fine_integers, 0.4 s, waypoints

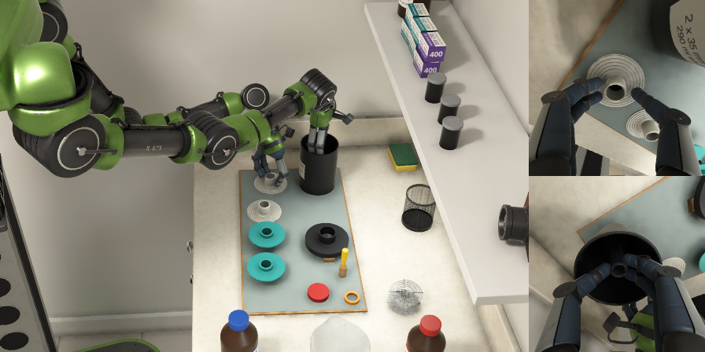R 725 122 135, -2 -3 -100, -62 -78 4, 14, tips 0 -16 145, 12 16 146, -12 16 146. L 601 158 38, 0 0 -100, 37 -93 0, 39, tips 0 29 146, 12 -28 146, -12 -28 146. Base. Camera 104 -1242 1304, 25 72 -65, 95 -32 1
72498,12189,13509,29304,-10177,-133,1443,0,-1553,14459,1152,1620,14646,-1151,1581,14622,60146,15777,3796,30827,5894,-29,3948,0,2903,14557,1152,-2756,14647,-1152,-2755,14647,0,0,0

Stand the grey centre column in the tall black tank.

72557,12195,13458,29310,-10183,-133,13,0,-1353,14359,1152,1270,14546,-1151,1281,14522,60178,15830,3756,30831,5891,-16,3045,0,2403,14557,1151,-2256,14647,-1152,-2255,14647,-4,13,-2
